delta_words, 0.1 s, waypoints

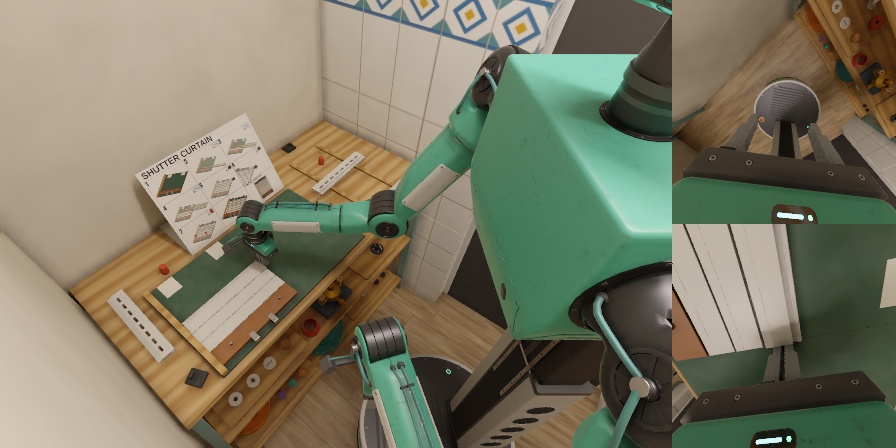R -227 958 683, 1 100 0, -77 1 64, 4. L 74 813 266, 0 100 0, 0 0 100, 74. Base. Camera 980, 0 75 66, 100 0 0

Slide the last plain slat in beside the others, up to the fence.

R left 2 near 2 cw 1 open 3 L right 0 tipaway 0 B500501501
